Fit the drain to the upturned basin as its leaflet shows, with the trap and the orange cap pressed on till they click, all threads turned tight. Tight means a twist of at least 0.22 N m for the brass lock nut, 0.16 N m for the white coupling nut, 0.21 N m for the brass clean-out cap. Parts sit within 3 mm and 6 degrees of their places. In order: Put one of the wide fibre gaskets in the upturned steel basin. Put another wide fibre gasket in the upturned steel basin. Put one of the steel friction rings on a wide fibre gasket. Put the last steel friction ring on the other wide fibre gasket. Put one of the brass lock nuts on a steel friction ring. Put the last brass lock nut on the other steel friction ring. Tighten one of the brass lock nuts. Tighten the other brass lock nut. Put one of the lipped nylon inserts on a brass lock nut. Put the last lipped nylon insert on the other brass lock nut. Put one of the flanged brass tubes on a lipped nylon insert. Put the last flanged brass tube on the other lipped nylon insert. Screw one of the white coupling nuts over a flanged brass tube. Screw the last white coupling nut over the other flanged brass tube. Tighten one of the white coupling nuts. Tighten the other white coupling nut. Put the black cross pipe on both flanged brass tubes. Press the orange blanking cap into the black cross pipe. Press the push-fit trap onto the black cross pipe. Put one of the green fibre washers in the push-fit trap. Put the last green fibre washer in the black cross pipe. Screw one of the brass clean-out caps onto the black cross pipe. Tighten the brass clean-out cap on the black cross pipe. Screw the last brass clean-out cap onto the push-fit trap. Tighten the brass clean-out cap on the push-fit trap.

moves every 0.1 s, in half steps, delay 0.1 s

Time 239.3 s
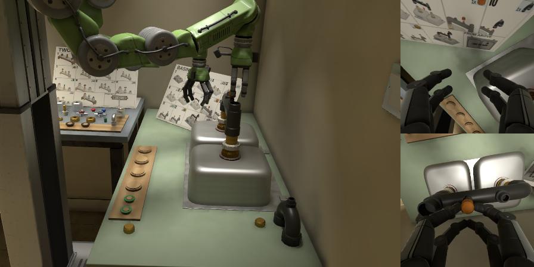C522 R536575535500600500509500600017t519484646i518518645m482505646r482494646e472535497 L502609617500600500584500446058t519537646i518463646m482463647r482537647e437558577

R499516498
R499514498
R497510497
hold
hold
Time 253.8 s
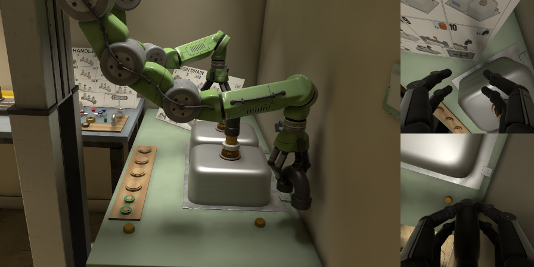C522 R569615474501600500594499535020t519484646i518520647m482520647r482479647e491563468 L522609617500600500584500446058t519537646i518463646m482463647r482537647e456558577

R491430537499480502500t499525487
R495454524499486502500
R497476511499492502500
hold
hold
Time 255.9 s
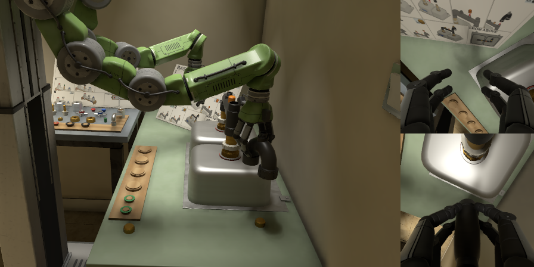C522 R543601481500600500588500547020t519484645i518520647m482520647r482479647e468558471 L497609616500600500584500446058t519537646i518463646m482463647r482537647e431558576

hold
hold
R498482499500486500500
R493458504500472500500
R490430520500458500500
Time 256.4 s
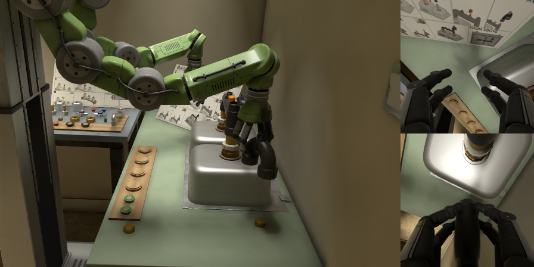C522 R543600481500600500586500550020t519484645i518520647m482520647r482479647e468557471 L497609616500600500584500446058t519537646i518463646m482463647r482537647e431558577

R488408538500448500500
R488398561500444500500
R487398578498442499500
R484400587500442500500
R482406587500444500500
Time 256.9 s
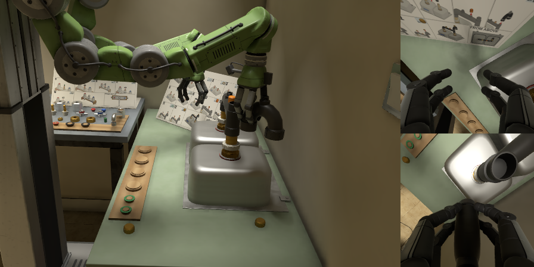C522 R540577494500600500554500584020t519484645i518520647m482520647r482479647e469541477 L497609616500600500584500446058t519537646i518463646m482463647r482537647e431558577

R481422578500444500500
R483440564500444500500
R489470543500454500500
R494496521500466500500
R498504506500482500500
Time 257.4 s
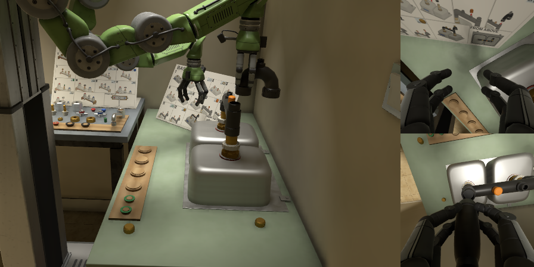C522 R537559514500600499506501600020t519484645i518520647m482520647r482479647e469524487 L496609617500600500584500446058t519537646i518463646m482463647r482537647e431558577

R498502499
R497498497502500499500
hold
Re495468496
Re497468497
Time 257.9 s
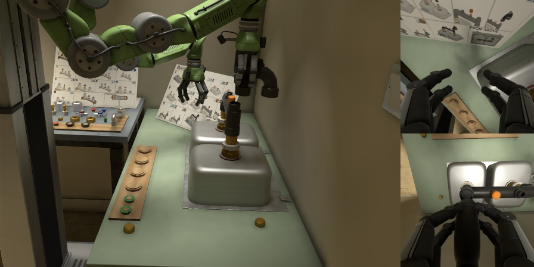C522 R537560515500600500497500600020t519484645i518520647m482520647r482479647e469524487 L497609617500600500584500446058t519537646i518463646m482463647r482537647e431558577

Re497468497
hold
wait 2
R495498496
hold
Re494468498
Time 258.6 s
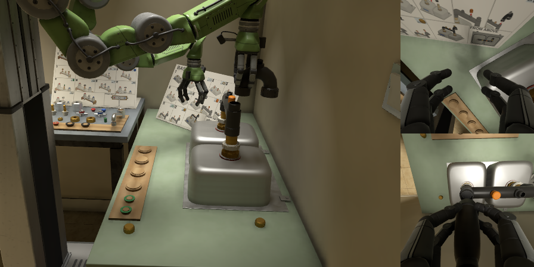C522 R536560514500600500497500600020t519484645i518520647m482520647r482479647e469525487 L497609617500600500584500446058t519537646i518463646m482463647r482537647e431558577

R497496497
Re495466496
hold
R495500496
R489504497500498500500
R480510496500496500500
R474520496e478510496 Le502502501
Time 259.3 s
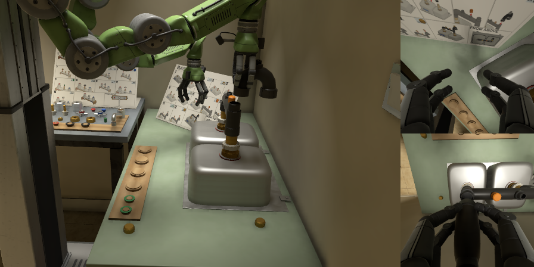C522 R535561514500600500496500600020t519484645i518520647m482520647r482479647e468525487 L497609617500600500584500446058t519537646i518463646m482463647r482537647e431558577

R476522497500498500500e481512494
R484522497e489514497
R492518498e496510499
R496514499e498506499
R496516499e498506499
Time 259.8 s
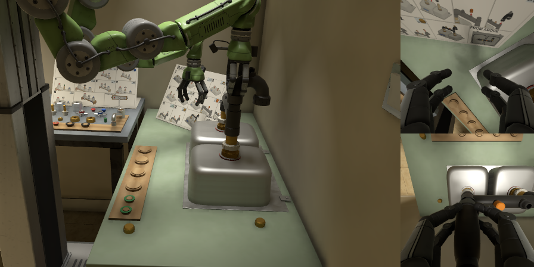C522 R531567514500600500495500600020t519484645i518520647m482520647r482479647e464528486 L497609617500600500584500446058t519537646i518463646m482463647r482537647e431558577

R497522497e496510499
R497522497e496512499
R497516497
R499508498
hold
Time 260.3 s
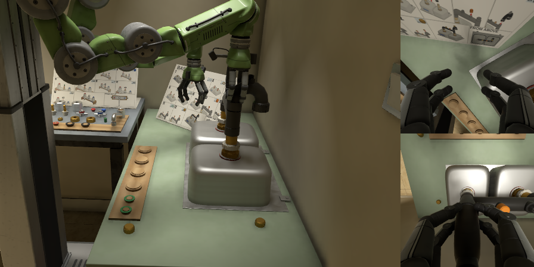C522 R531573514500600500495500600020t519484645i518520647m482520647r482479647e463531485 L497609617500600500584500446058t519537646i518463646m482463647r482537647e431558577

hold
R497498497
hold
R496500499t499534478i500451464m500450463r500550463
R497504497t499536476i500449460m500448459r500552459
R497510497i500448460m500447459r500553459
R495518496i500448459m500447458r500553458
R495524496
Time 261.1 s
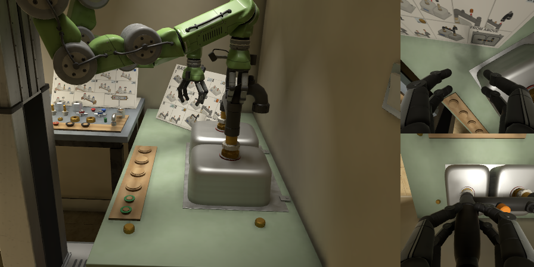C522 R531573514500600500495500600019t520485645i518520647m482520647r482479647e462532485 L496609617500600500584500446058t519537646i518463646m482463647r482537647e431558577

R495532496
R495540496
R493546496
R493550496
R493556496
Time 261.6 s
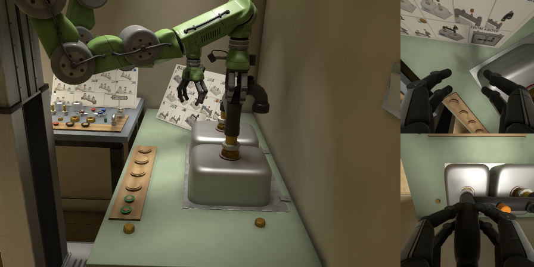C522 R531573514502600501495499600019t520485644i518520647m482520647r482479647e462533485 L496609616500600500584500446058t519537646i518463646m482463647r482537647e431558577

R493558496 L502500499
hold
hold
hold
R493548496
R495538496
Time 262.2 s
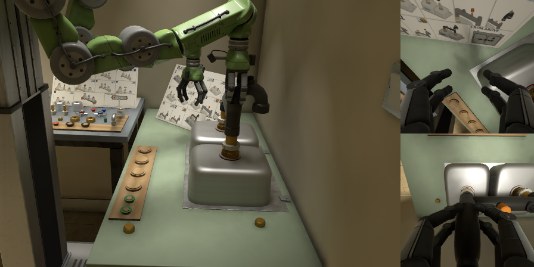C522 R531574514502600501495499600019t520485644i518520647m482521647r482479647e462534485 L496609616500600500584500446058t519537646i518463646m482463647r482537647e431558577

R497520497
R497504497
R497496497
R497488497
R494484498
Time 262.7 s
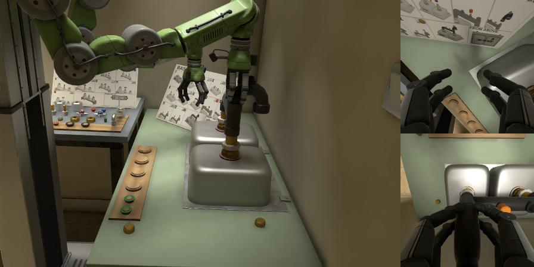C522 R532573514500600501495499600018t520487644i518520647m482520647r482479647e463532485 L497609617500600500584500446058t519537646i518463646m482463647r482537647e431558577

R494482498
hold
hold
hold
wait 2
R495502496500500500500
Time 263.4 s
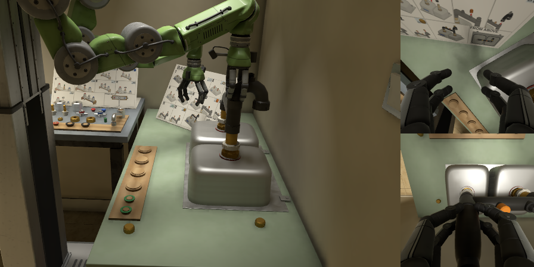C522 R531571514500600500495500600017t520487644i518521647m482521647r482480647e462531485 L497609617500600500584500446058t519537646i518463646m482463647r482537647e431558577

R495506496501500498500
R493508496
R493506496499500498500
R495504496
hold
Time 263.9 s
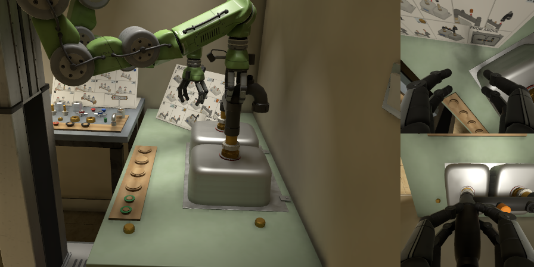C522 R531573514503600501495500600017t520487644i518520647m482520647r482479647e461534485 L496609617500600500584500446058t519537646i518463646m482463647r482537647e431558577

R496502499498500499500
hold
hold
hold
R497502497498500501500t498529482i500452465m500450464r500549464
Rt499511494i500472485m500471485r500529485
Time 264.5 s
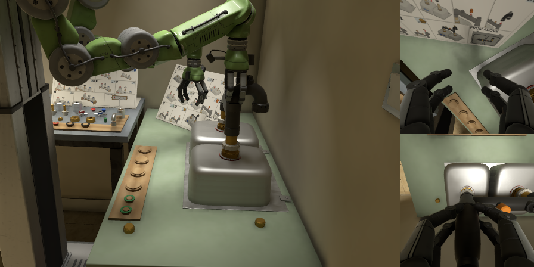C522 R531573514503600501495499600017t520487644i518520647m482521647r482479647e460534485 L496609616500600500584500446058t519537646i518463646m482463647r482537647e431558577

Rt499487502i500503498m500502498r500498498
Rt499478503i500515500m500515500r500485500
Rt499476503i500518500m500518500r500483500
Rm500518500r500483500
Rt499496500i500506500m500507500r500494500
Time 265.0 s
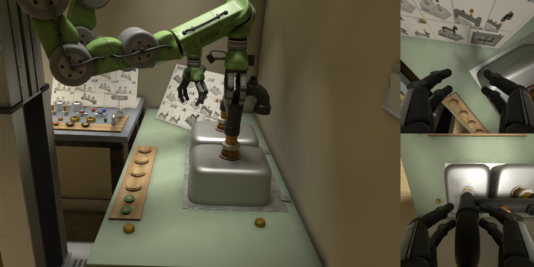C522 R530574514503600500495500600052t519465647i518533646m482533647r482467647e461534485 L496609617500600500584500446058t519537646i518463646m482463647r482537647e431558577

Rm500501500
R498498499i500499500m500498500r500502500
Rm500498500
Rt500501500
hold
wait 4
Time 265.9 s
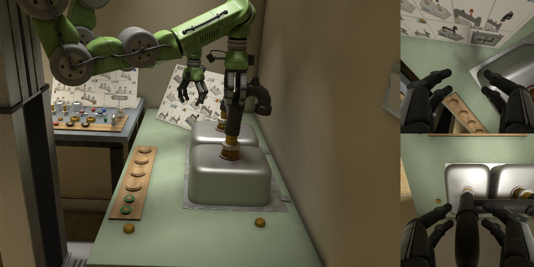C522 R530574514503600500495500600056t518464647i518536646m482536647r482464646e461534485 L496609617500600500584500446058t519537646i518463646m482463647r482537647e431558577

R503498497499500502500t500505500i500495500m500494500r500505500
R507498498501500504500t500511500i500489500m500489500r500511500
R509498498500500506500t500512500i500488500m500488500r500512500
R509498498500500506500t500512500i500488500m500488500r500512500
R507496498501500504500t500512500i500488500m500488500r500512500
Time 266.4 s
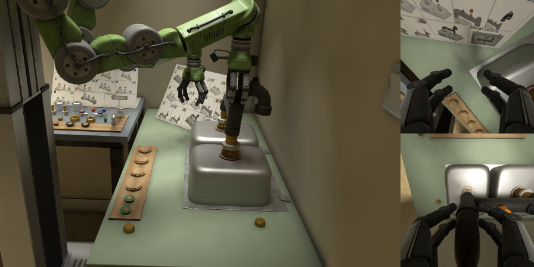C522 R532574514499600500495500600035t518475647i518526646m482526647r482474646e463532486 L496609617500600500584500446058t519537646i518463646m482463647r482537647e431558577

R505498497501500504500t500511500i500488500m500495500r500499500
R501500498499500502500t500500499i500499500m500497499r500503499
R499500498t500501498i500497498m500492497r500508497
Rt500502498i500496497m500489496r500512497
Rr500511497
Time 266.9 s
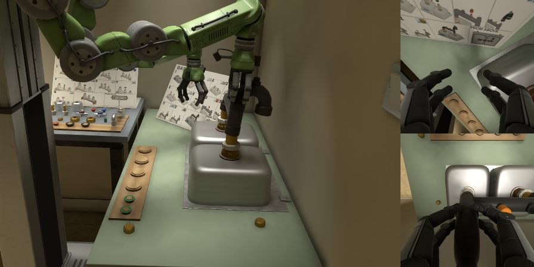C522 R533574514496600500495500600019t518483646i518518646m482523647r482476647e466530486 L496609617500600500584500446058t519537646i518463646m482463647r482537647e431558577

Rm500490497
Rt500503499i500495498r500511497
R497498497501500498500i500493497m500488496r500512496
R495498496501500496500t500504498i500492497m500487496r500514496
R492498498500500494500t500502499i500496498m500490497r500510497
R490498497500500492500
R489500497500500492500
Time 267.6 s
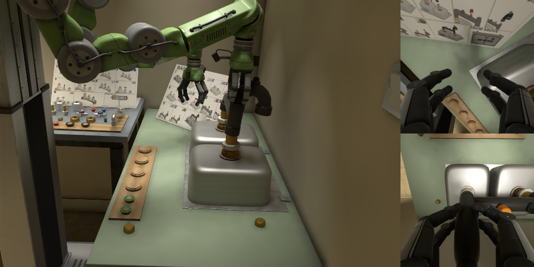C522 R533574514499600500495500600018t518484645i518518645m482523647r482476647e464531486 L497609617500600500584500446058t519537646i518463646m482463647r482537647e431558577

R490500497500500492500
R492500498500500494500t500503499i500494498m500488496r500511497
R492500498499500496500t500502500i500495499m500490497r500510498
Rr500510497
hold
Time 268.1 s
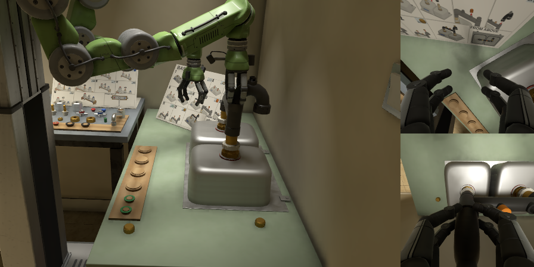C522 R531574514505600500495500600018t518484645i518518645m482523647r482476647e460535485 L496609617500600500584500446058t519537646i518463646m482463647r482537647e431558577

Rt500502499
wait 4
R499500498
hold
hold
Rt500501500i500498500m500495499r500505499
R494498498t500500501i500499500m500499500r500501500
R492498498t500499500i500501500m500501500r500499500
R490498497t500498500i500502500m500502500r500498500
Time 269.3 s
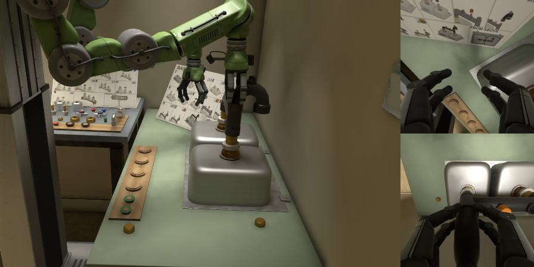C522 R531574514505600500495500600018t518483646i518518646m482523647r482476647e460535485 L496609617500600500584500446058t519537646i518463646m482463647r482537647e431558577

R490498497
hold
hold
R501498498
R502498499
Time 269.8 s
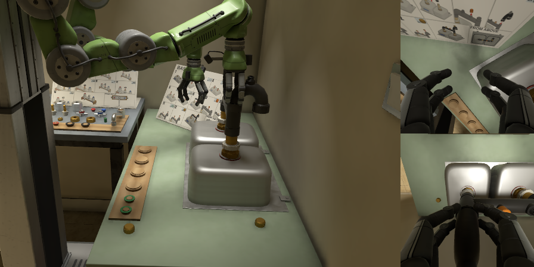C522 R530574514505600500495501600022t518482646i518519646m482525647r482473647e459536485 L496609617500600500584500446058t519537646i518463646m482463647r482537647e431558577

hold
R501500498m500498500
R501500498t500498500i500502500r500501500
R501498498t500497501r500503500
hold
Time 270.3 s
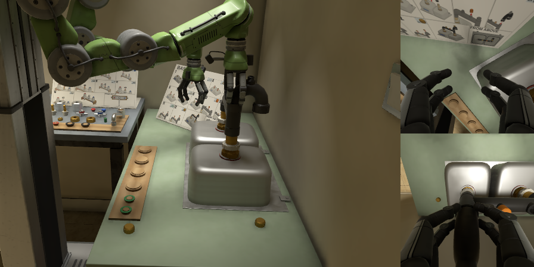C522 R530574514505600500495501600022t518481646i518520646m482524647r482474647e460535485 L496609617500600500584500446058t519537646i518463646m482463647r482537647e431558577

R501498498t500498500
hold
R501498498
hold
R499500498
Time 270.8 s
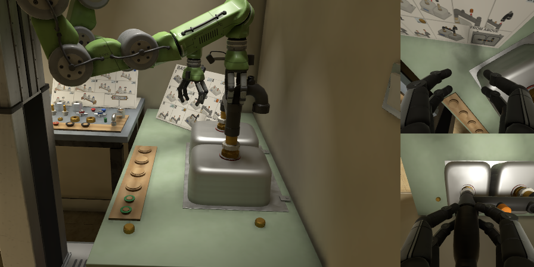C522 R531574514505600500495501600027t518478646i518521646m482523647r482476647e460535485 L496609617500600500584500446058t519537646i518463646m482463647r482537647e431558577

R499500498
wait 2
Rt500497501i500503501m500503500r500498500
R499498498t500490501i500510501m500508500r500492500
Rt500484501i500513501m500512500r500488500
Rt500489500i500511500
Ri500507500
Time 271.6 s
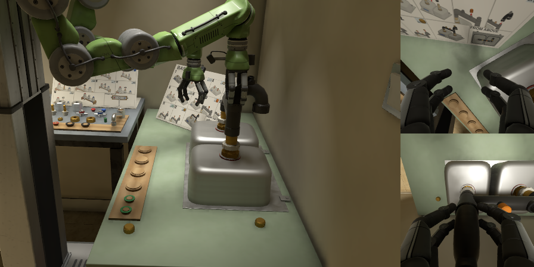C522 R532574514505600500495501600043t518470647i518529647m482530647r482470647e461535485 L496609617500600500584500446058t519537646i518463646m482463647r482537647e431558577

hold
hold
hold
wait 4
R499488498500500506500
R499474498501500511500
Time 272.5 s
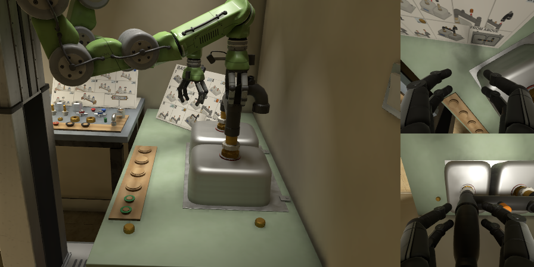C522 R531574514505600500495501600055t518464647i518535647m482535647r482464647e461535485 L496609617500600500584500446058t519537646i518463646m482463647r482537647e431558577

R501454498
R499442498499500502500
R496448499
R496466499
R497484497
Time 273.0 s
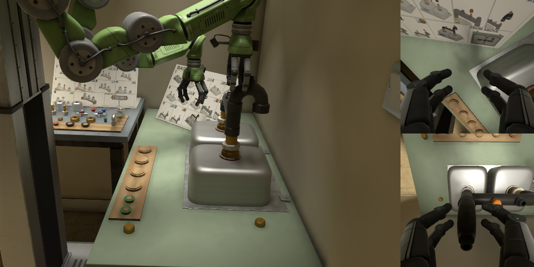C522 R532562514500600500495500600055t518464647i518535647m482535647r482464647e464524486 L496609617500600500584500446058t519537646i518463646m482463647r482537647e431558577

hold
R499498498
hold
hold
Rt500495501i500506501m500506501r500494501
Rt500482504i500518503m500518503r500482503
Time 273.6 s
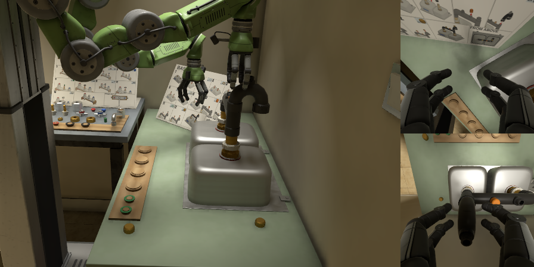C522 R532561514500600500495500600055t518464647i518535647m482535647r482464647e464523486 L497609617500600500584500446058t519537646i518463646m482463647r482537647e431558577

Rt500472502i500531501m500530501r500470501
Rt500469499i500532499m500532499r500468499
Rt500478497i500523497m500523497r500477497
Rt500488497
hold
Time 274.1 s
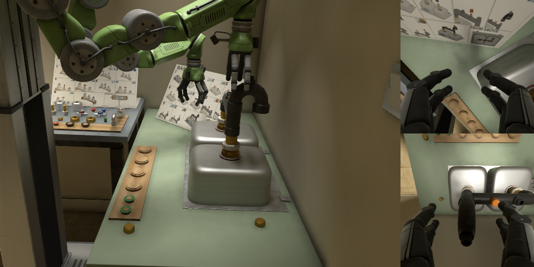C522 R532561514500600500495500600124t518430648i518570648m482570648r482430648e464523486 L496609617500600500584500446058t519537646i518463646m482463647r482537647e431558577

hold
R493502496t500505500i500498500m500498500r500502500
R486508492t500514500i500492500m500492500r500508500
R477518485t500513500i500488500m500489500r500511500
R470526481500502500500t500510499i500489499m500490499r500510499
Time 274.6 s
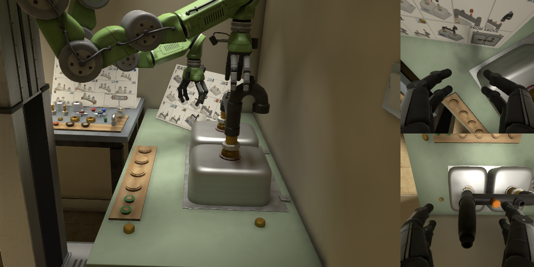C522 R530562514500600500495500600123t518432647i518571647m482571647r482429647e463524485 L497609617500600500584500446058t519537646i518463646m482463647r482537647e431558577

R459536475t500506499i500490499m500490499r500510499
R450546470t500504500i500489500m500490500r500510500
R445550467t500504500i500488500m500488500r500512500
R443552466t500505500i500487500m500488500r500512500
R443554466t500506500i500488496m500489498r500511498
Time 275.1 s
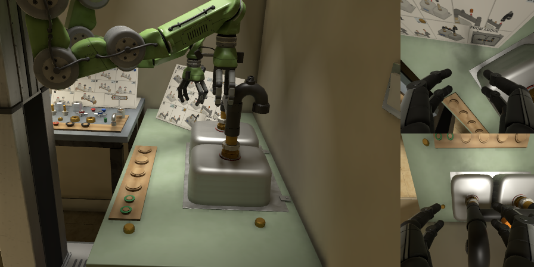C522 R519572507501600500496500600093t518444646i518553647m482554647r482446647e451535480 L496609617500600500584500446058t519537646i518463646m482463647r482537647e431558577

R443556466t500507500i500488490m500488492r500512492
R443556466499502502500t500508500i500487485m500488487r500512487
R443554466t500509497i500489487m500488486r500512486
R443554466t500509494i500489493m500489491r500511491
R443554466t500509490i500490497m500489495r500511495
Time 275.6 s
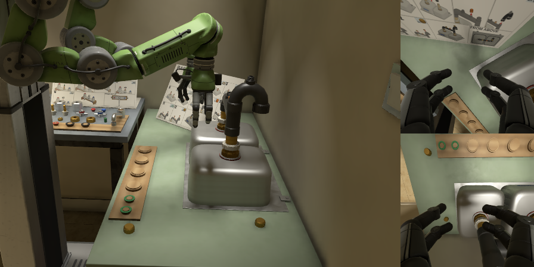C522 R504587499501600500496500600061t518455646i518532633m482534635r482466635e435547473 L496609617500600500584500446058t519537646i518463646m482463647r482537647e431558577

R443554466t500511487i500495500m500490499r500510499
R443554466t500511490i500495500m500494500r500506500
R445556469t500509494i500497500m500496500r500504500
R445556469t500507498
R443554466t500505500
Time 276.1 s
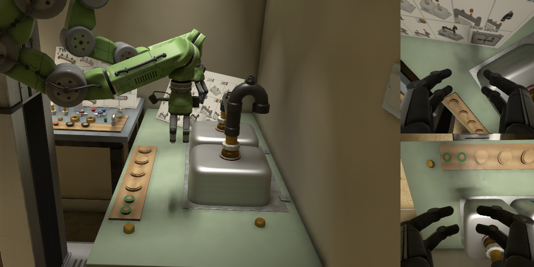C522 R489603490500600500496500600036t518471631i518523631m482522631r482478631e417558466 L496609616500600500584500446058t519537646i518463646m482463647r482537647e431558577

R443554466500502500500t500505500
R443554468
R445554469
R445556469
R445556469
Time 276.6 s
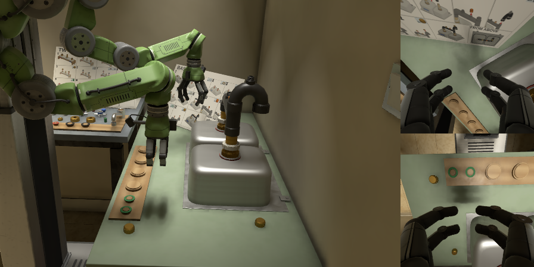C522 R474618481500600500497500600028t518478631i518522631m482521631r482479631e400564461 L496609616500600500584500446058t519537646i518463646m482463647r482537647e431558577

R445556469
R447556469
R449556470500502500500
R454554473
R463548478
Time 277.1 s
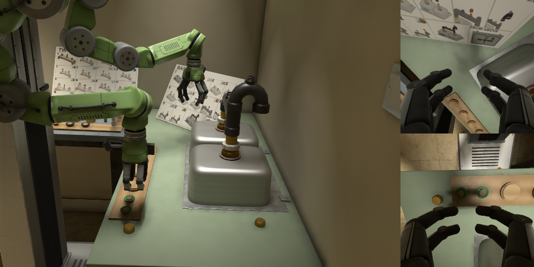C522 R459633473500600500498500600028t518478631i518522631m482521631r482479631e384566458 L496609616500600500584500446058t519537646i518463646m482463647r482537647e431558577

R474538484
R484526491
R491516495
R497508497
hold
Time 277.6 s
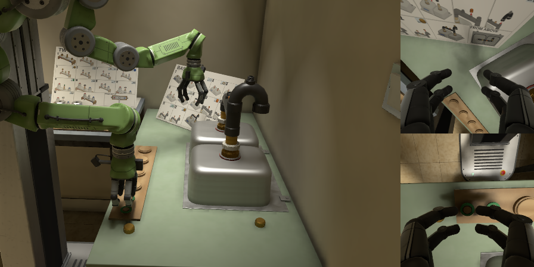C522 R453643470500600500498500600028t518478631i518522631m482521631r482479631e378566459 L496609616500600500584500446058t519537646i518463646m482463647r482537647e431558577

hold
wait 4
R499500502
hold
hold
hold
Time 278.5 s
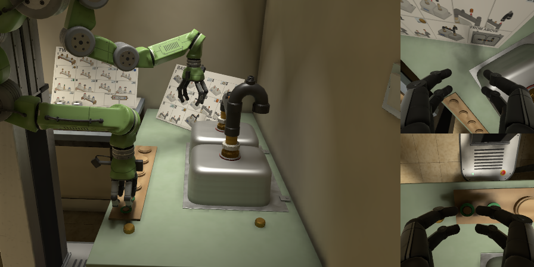C522 R453643470500600500498500600028t518478631i518522631m482521631r482479631e378566459 L496609616500600500584500446058t519537646i518463646m482463647r482537647e431558577

R500508500
R500518500
R500530500
R500538500
R500530500
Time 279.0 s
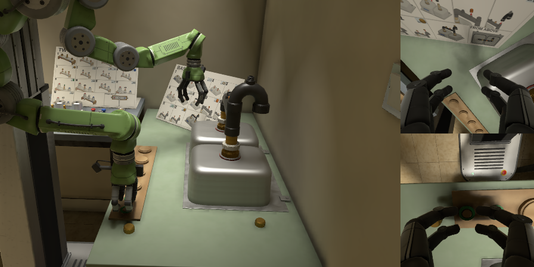C522 R453648470500600500498500600028t518478631i518522631m482521631r482479631e379568459 L496609616500600500584500446058t519537646i518463646m482463647r482537647e431558577

R498518499
R498508499
hold
hold
Rt500502500i500497500m500497500r500503500e498520499
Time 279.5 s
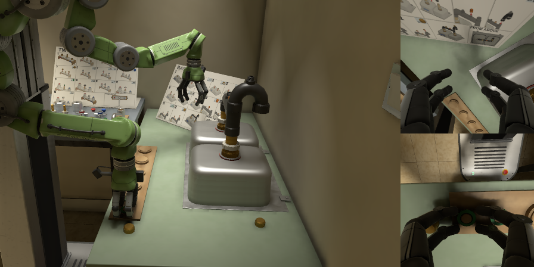C522 R453652470500600500498500600028t518478631i518522631m482521631r482479631e380569459 L496609616500600500584500446058t519537646i518463646m482463647r482537647e431558577

Rt500504500i500495500m500495500r500505500e498522499
Rt500504500i500495500m500495500r500505500
Rt500504500i500495500m500495500r500505500
Rt500503500i500495500m500495500r500505500
Rt500503500i500495500m500495500r500505500
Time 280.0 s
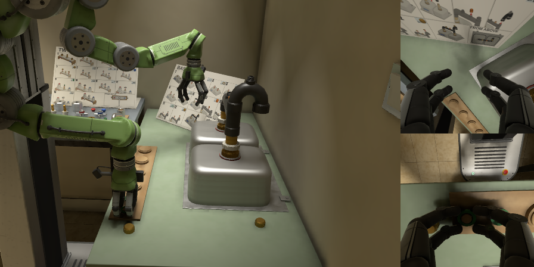C522 R453652470500600500498500600017t518483631i518516631m482516631r482484631e379571459 L496609616500600500584500446058t519537646i518463646m482463647r482537647e431558577

Rt500503500i500495500m500495500r500505500
Rt500504500i500495500m500495500r500506500
Rt500499499i500494499m500500499r500506499
Ri500494499m500500499r500507499
Rt500498499i500493499
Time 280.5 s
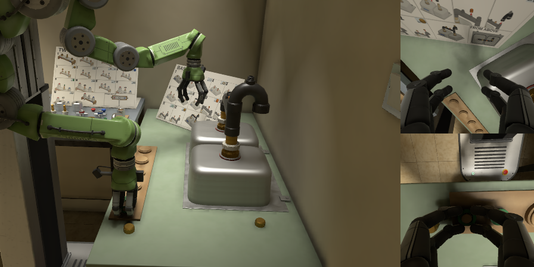C522 R453652470500600500498500600012t518485631i518513632m482512632r482488632e379571459 L496609616500600500584500446058t519537646i518463646m482463647r482537647e431558577

Rr500507499
Rr500507498
Ri500492498r500508498
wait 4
Ri500491497r500503498
Rt500502500i500495497m500496498r500505497
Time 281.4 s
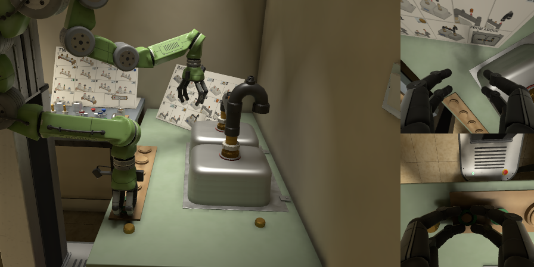C522 R453652470500600500498500600014t518483631i518513633m482513632r482489633e379571459 L496609616500600500584500446058t519537646i518463646m482463647r482537647e431558577

Rt500505499i500491495m500493496r500508496
Rt500505498m500493495r500509495
Ri500491495r500510495
Rm500493496
hold
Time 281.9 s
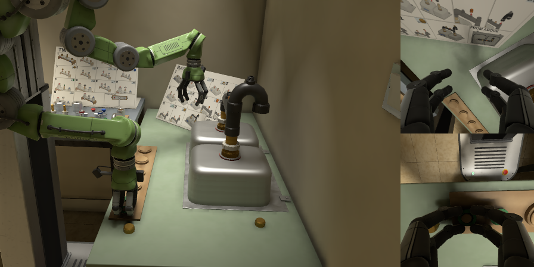C522 R453652470500600500498500600011t519486630i518513632m482512632r482488632e379571459 L496609616500600500584500446058t519537646i518463646m482463647r482537647e431558577

hold
hold
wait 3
R500492500
R500482500
R506472508500502500500
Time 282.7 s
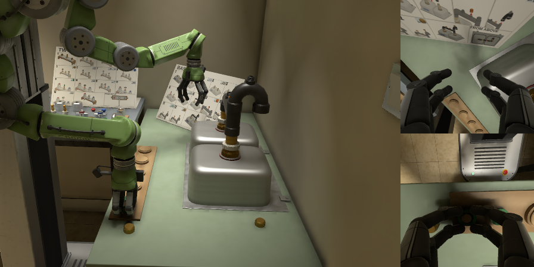C522 R453651470500600500498500600011t519486630i518513632m482512632r482488632e379571459 L496609616500600500584500446058t519537646i518463646m482463647r482537647e431558577

R514464521
R530446540
R546428556
R556416565
R561408567502502501500
